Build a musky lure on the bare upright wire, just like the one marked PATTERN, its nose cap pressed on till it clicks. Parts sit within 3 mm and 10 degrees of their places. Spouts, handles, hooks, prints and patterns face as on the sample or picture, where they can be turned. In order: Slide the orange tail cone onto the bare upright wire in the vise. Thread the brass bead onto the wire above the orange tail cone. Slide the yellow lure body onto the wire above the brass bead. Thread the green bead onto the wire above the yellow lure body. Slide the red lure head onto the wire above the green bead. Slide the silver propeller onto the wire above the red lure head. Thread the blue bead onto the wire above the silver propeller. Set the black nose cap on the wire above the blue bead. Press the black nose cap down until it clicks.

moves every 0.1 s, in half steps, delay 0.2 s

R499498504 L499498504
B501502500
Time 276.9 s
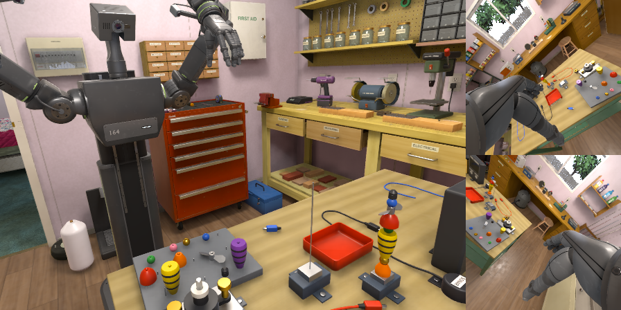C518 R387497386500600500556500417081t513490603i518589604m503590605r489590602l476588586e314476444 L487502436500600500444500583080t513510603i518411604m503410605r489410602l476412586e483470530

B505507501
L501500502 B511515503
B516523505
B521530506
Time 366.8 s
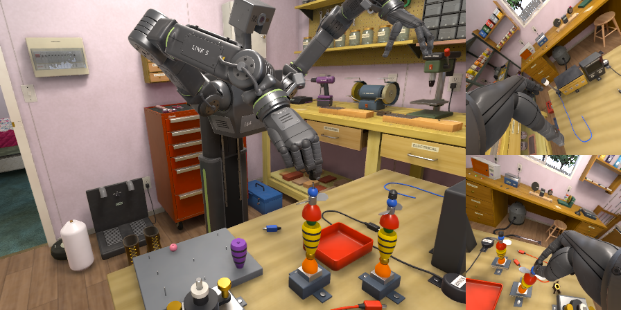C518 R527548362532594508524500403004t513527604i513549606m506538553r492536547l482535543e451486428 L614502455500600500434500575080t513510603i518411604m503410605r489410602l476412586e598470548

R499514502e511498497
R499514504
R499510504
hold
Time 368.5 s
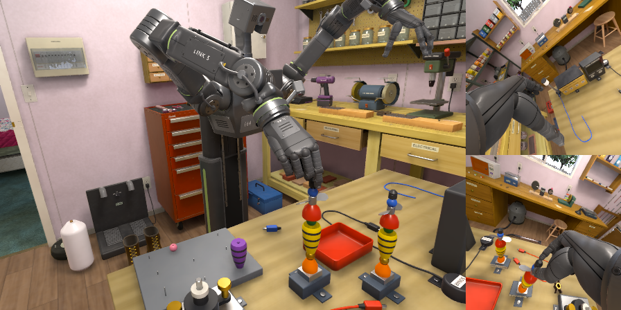C518 R527552361532594508524500403011t513522605i513554606m506538553r492536547l482535543e452486428 L614502455500600500434500575080t513510603i518411604m503410605r489410602l476412586e598470548

R500484506498500501500m500500502l501498505
R501470511496500507500m500500502r500500502e502490507
R501466519491502518500e511480511
R501470525488502530500r500500502e519476514
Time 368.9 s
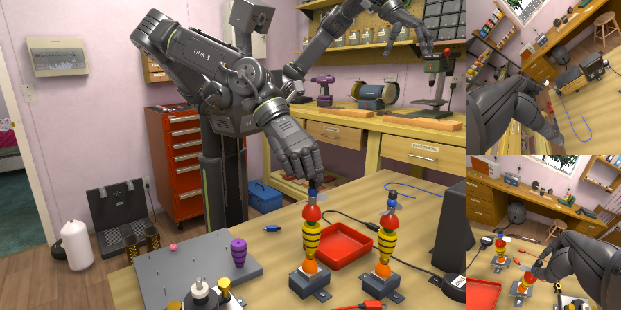C518 R527551361532594508524500403011t513523605i513556606m506537558r492534552l482533547e452486428 L614502455500600500434500575080t513510603i518411604m503410605r489410602l476412586e598470548

R501482527488502530500m499500502l500500501e523476513
R502492523489500526500r500500502e523482508
R500498516m500500502e512494501
R499500510495500509500e503504497
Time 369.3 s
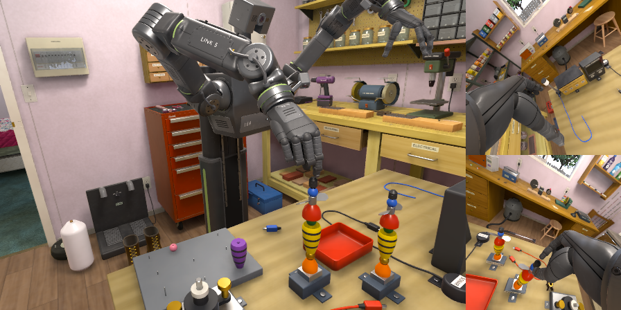C518 R526547364521598502524497403010t513523605i513556606m506537560r492534554l482532549e454482430 L614502455500600500434500575080t513510603i518411604m503410605r489410602l476412586e598470548

Rm500500501r500499501
hold
hold
hold
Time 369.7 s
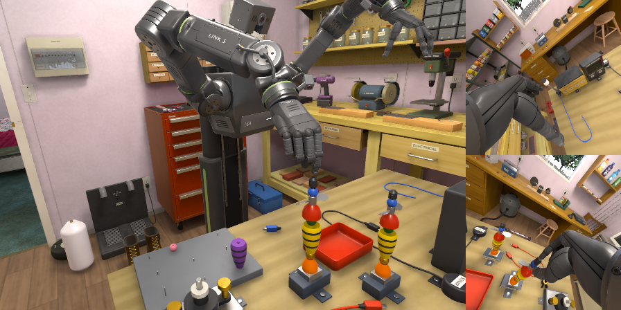C518 R526547366514599499524496403010t513523605i513556606m505537562r492534555l482533550e455481430 L614502455500600500434500575080t513510603i518411604m503410605r489410602l476412586e598470548

R501502504
R501506504e496512491
R499510504e493518488
R499512504e492522485
R499514502e494522486
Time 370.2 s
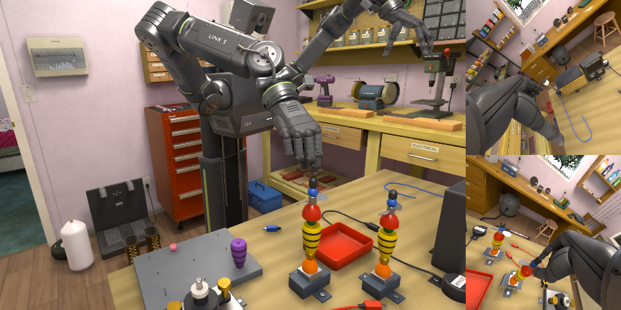C518 R526547366513599499524496403010t513523605i513556606m505537562r492533556l482533550e455482430 L614502455500600500434500575080t513510603i518411604m503410605r489410602l476412586e598470548

R499516504e496520486
R499522502i500500499e496522486
R499526502e496522486
hold
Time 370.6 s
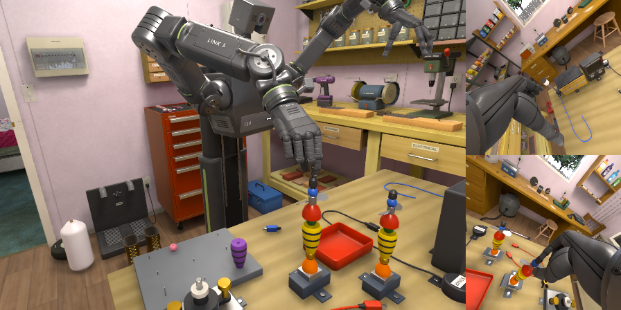C518 R526548366514599498524495403010t513523605i513556606m505537562r492533556l482533550e453485428 L614502455500600500434500575080t513510603i518411604m503410605r489410602l476412586e598470548

hold
hold
hold
R498512501i500500502
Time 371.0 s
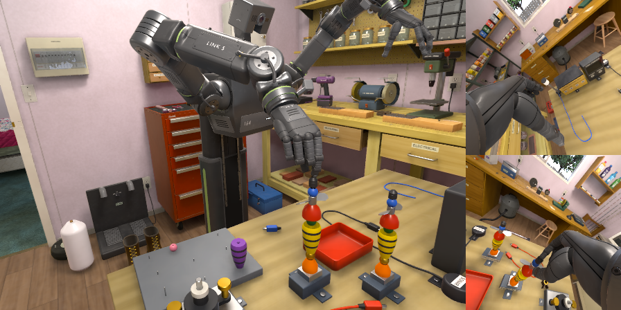C518 R527549366514599497524494403010t513523605i513555604m505537562r492533556l482533550e452487427 L614502456500600500434500575080t513510603i518411604m503410605r489410602l476412586e598470548

R498500501
R498490501
R499480502i499500501
R499474504
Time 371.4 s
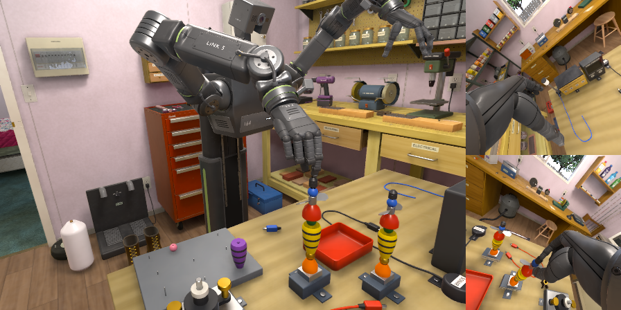C518 R526548366514599498524494403010t513523605i513555605m505537562r492533556l482533550e452487427 L614502455500600500434500575080t513510603i518411604m503410605r489410602l476412586e598470548

R498470506
R498476506i500500499
R499484504
hold
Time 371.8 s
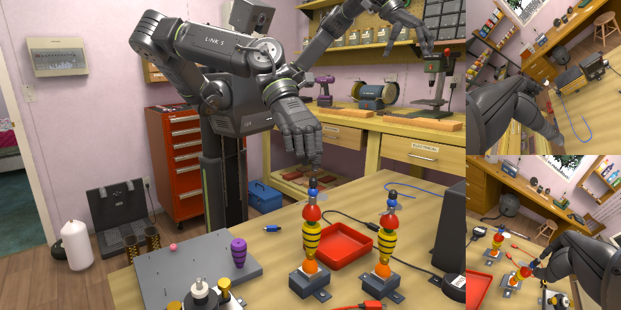C518 R526545366514599499524496403010t513523605i512556606m505537562r492533556l482533550e451486428 L614502455500600500434500575080t513510603i518411604m503410605r489410602l476412586e598470548

hold
hold
hold
hold
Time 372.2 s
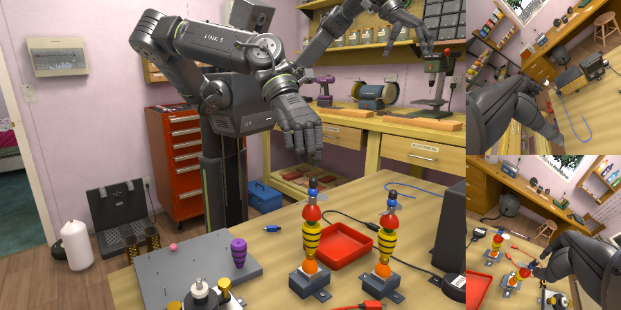C518 R526544366514599499524496403010t513523605i513555605m505537562r492533556l482533550e451486428 L614502455500600500434500575080t513510603i518411604m503410605r489410602l476412586e598470548

R493496510496512499500
R487494515494526500500
R484498518490536499500e509482511
R487504517490542499500e512492503
R490512514490542499500e517504492
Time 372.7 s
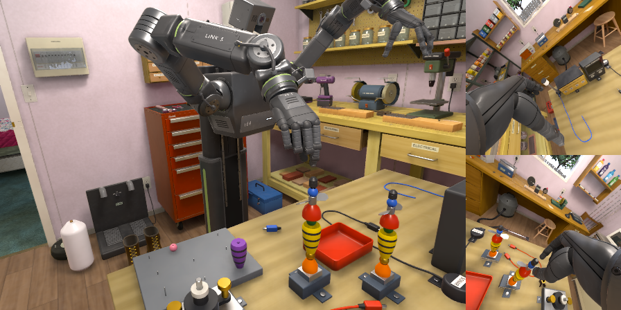C518 R526544367514599497519495402010t513523605i513555605m505537562r492533556l482533550e451484429 L614502455500600500434500575080t513510603i518411604m503410605r489410602l476412586e598470548

R493516510489544501500e523510486
R495520509489544501500e528516481
R498524508487542501500e533518478
R498530506489536501500e536516481
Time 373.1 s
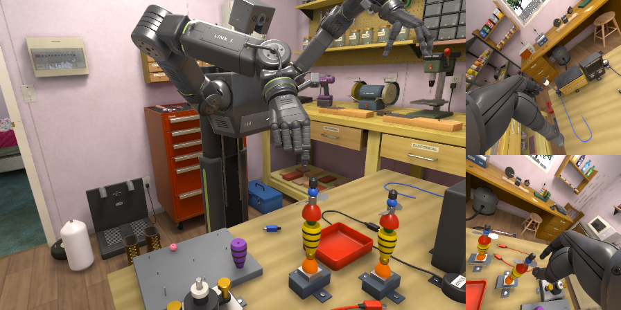C518 R524545368512599489496489401010t513523605i513555605m505537562r492533556l482533550e453484429 L614502455500600500434500575080t513510603i518411604m503410605r489410602l476412586e598470548

R498536506492530500500
R499538504
R499538504498510499500
R499526504
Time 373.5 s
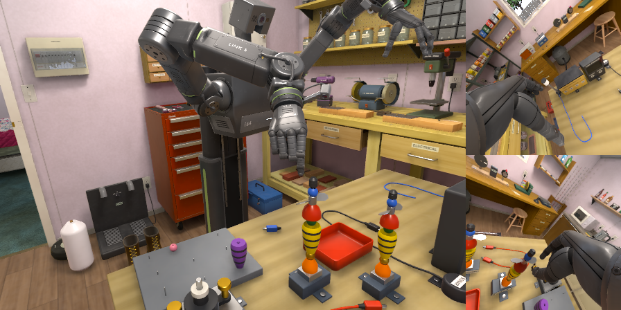C518 R523550369509598481476484404010t513523605i513555605m505537562r492533556l482533550e457486426 L614502455500600500434500575080t513510603i518411604m503410605r489410602l476412586e598470548

R499516504500502500500
hold
hold
hold
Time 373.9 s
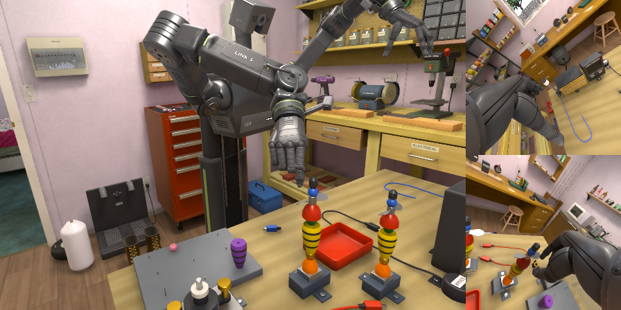C518 R523555369508598480472483406010t513523605i513555605m505537562r492533556l482533550e460487425 L614502455500600500434500575080t513510603i518411604m503410605r489410602l476412586e598470548

R499510502
R498520501
R498530499
R497530497
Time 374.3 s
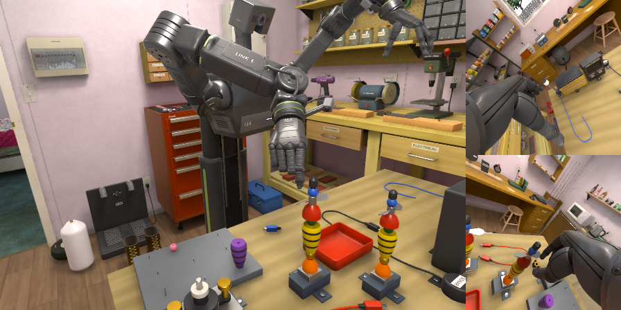C518 R523556369508598480471483406010t513523605i513555605m505537562r492533556l482533550e460488425 L614502455500600500434500575080t513510603i518411604m503410605r489410602l476412586e598470548

R496522491
R496512486
R495504488
R497498495
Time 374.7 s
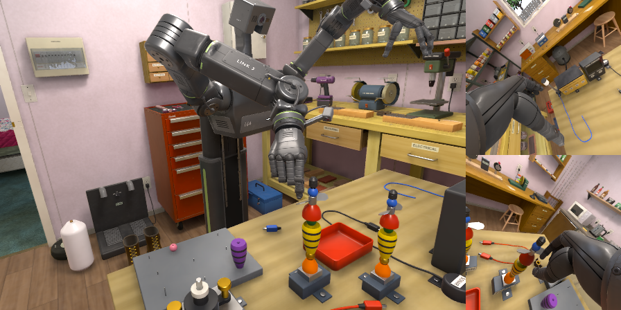C518 R523560368508598480471483406010t513523605i513555605m505537562r492533556l482533550e461489424 L614502455500600500434500575080t513510603i518411604m503410605r489410602l476412586e598470548

R498488501
R500476506
R500458506
R500446506
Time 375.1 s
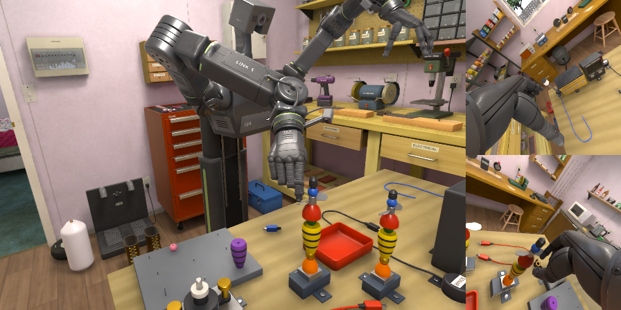C518 R523560367508598480471483406010t513523605i513555605m505537562r492533556l482533550e461490423 L614502455500600500434500575080t513510603i518411604m503410605r489410602l476412586e598470548

R499446504
R499456504
R499472504
R499484502
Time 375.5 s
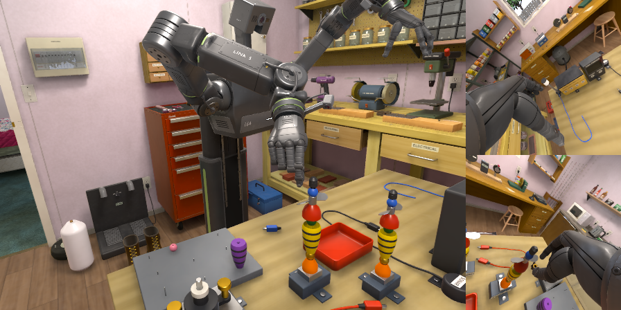C518 R523553367508598480472483406010t513523605i513555605m505537562r492533556l482533550e459488425 L614502455500600500434500575080t513510603i518411604m503410605r489410602l476412586e598470548

hold
hold
hold
R510490501t500497500i500503500
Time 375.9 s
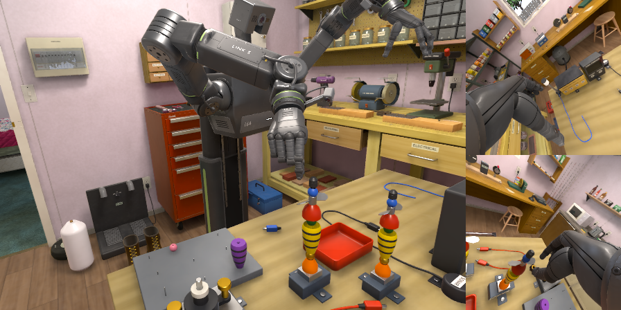C518 R523550367508598480471483406010t513523605i513555605m505537562r492533556l482533550e459486426 L614502455500600500434500575080t513510603i518411604m503410605r489410602l476412586e598470548

R519482499t500492500i500509500
R521466498t500488500i500513500
R519456505t500490500i500510500
R509448536
R501448571
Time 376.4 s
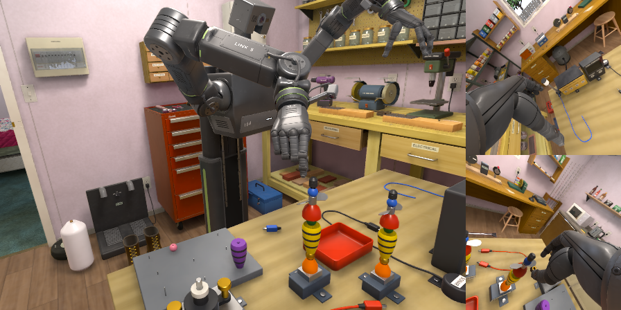C518 R525548366508598480471483406020t513517605i513563605m505537562r492533556l482533550e461486426 L614502455500600500434500575080t513510603i518411604m503410605r489410602l476412586e598470548

R495454600
R491464614e479458538
R490474601e489454540
R492482579e496462536
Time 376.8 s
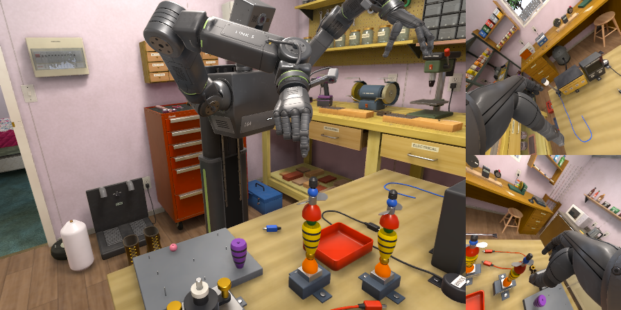C518 R526540374508598480471483406029t513511605i513568605m505537562r492533556l482533550e459481429 L614502455500600500434500575080t513510603i518411604m503410605r489410602l476412586e598470548

R495490546
R497496524
hold
hold
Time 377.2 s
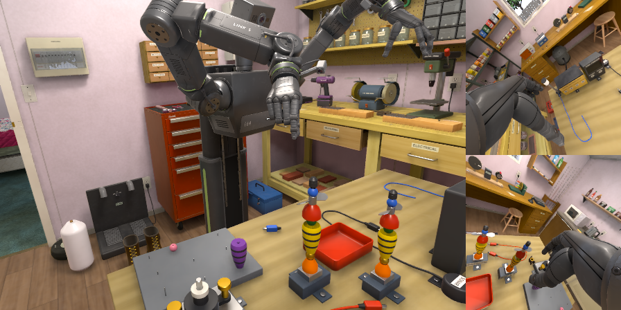C518 R525537388508598479471482406029t513511605i513568605m505537562r492533556l482533550e457475435 L614502455500600500434500575080t513510603i518411604m503410605r489410602l476412586e598470548

hold
R499498504
R499498502500498500500t500504500i500497500
R499504487502492501500t500509500i500491500
R500510471504484501500t500512500i500488500
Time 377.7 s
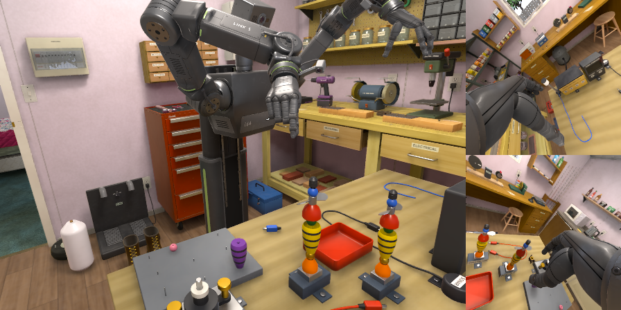C518 R525537389508598480471483406029t513511605i513568605m505537562r492533556l482533550e457475436 L614502455500600500434500575080t513510603i518411604m503410605r489410602l476412586e598470548

R500516456506474500500t500505499i500496499r500500499
R500518448506466500500t500501500i500499500
R501518446509462498500t500503500i500497500
R501516446509460498500t500503500i500495500
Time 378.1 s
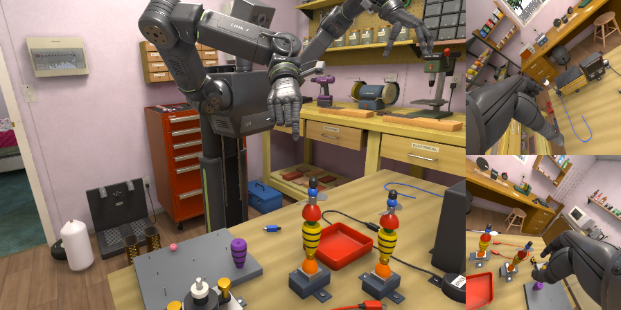C518 R525538385509598482478485404015t513520605i513558605m505537562r492533556l482533550e455477434 L614502455500600500434500575080t513510603i518411604m503410605r489410602l476412586e598470548

R502516449509458498500t500501500i500499500
R502518449508458500500t500501500i500499500
R502518447508460500500t500506499i500496499m500500499l500500499
R503520445509462498500t500502500i500499500m500500501l500501500
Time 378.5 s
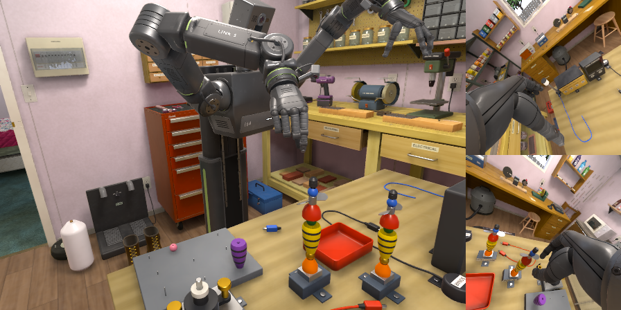C518 R525541377512599490499490401012t513522604i513556605m505537562r492533555l482533550e450483430 L614502455500600500434500575080t513510603i518411604m503410605r489410602l476412586e598470548

R502520455507472498500t500503499i500498499m500500501
R501522467504482499500t501506499i501494499m500500499r500501499l500500499
R500516484t500498500i500500501m500501500r500500501l500499500
R500508494500496500500m500501500r500500501
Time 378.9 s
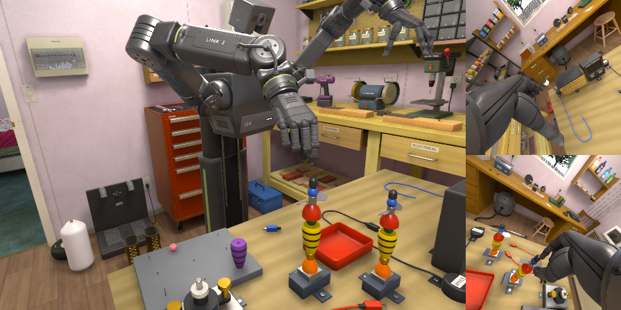C518 R526545368513599498519495402008t513525604i513555605m505536562r492533555l482533550e448489427 L614502455500600500434500575080t513510603i518411604m503410605r489410602l476412586e598470548

Rm500500501l500500501
hold
hold
R499502504
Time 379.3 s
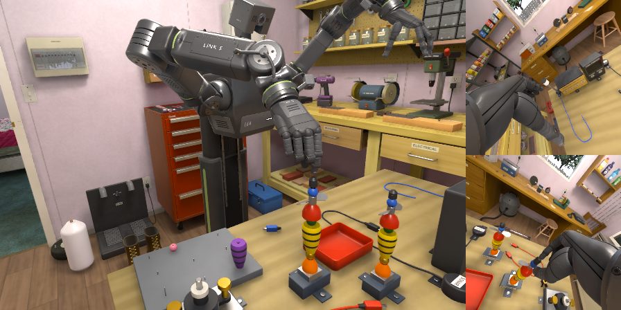C518 R526547366514599499523496403010t513523604i513555606m505537562r492534556l482532550e449491426 L614502455500600500434500575080t513510603i518411604m503410605r489410602l476412586e598470548

R499506504
R499510504
R499512502
R499514502
R499516502
